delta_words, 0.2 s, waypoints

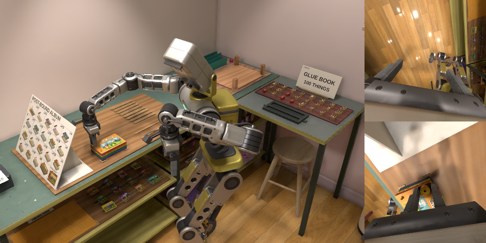R -471 1108 1544, 0 100 0, -54 0 84, 30. L -54 856 1065, 0 100 0, -25 0 97, 110. Base. Camera 1185, -1 54 84, 100 1 0

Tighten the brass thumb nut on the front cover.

R right 0 cw 3 close 13 L right 0 B500500500
